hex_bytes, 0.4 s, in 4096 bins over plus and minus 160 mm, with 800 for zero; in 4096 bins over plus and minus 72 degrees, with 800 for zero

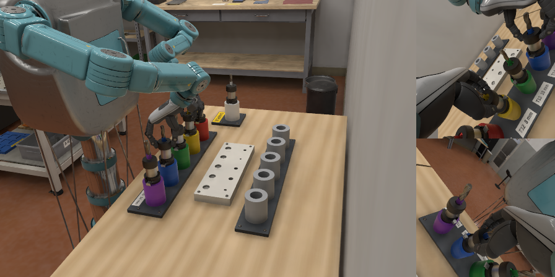R -165 549 1018, 0 100 0, -100 0 8, 33, tips 16 23 124, 24 70 125, 6 71 125. L -102 549 1208, 1 100 1, -81 0 59, 34, tips 15 -23 124, 24 -72 125, 6 -71 124. Base. Camera 702, -3 47 88, 100 6 0

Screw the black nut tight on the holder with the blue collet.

7FD8047FF7FD806CD7CEA80080080080080080080080080080481780C7F57FECD9CEE80E7A07D37FF8267F37FF8277F3800800800
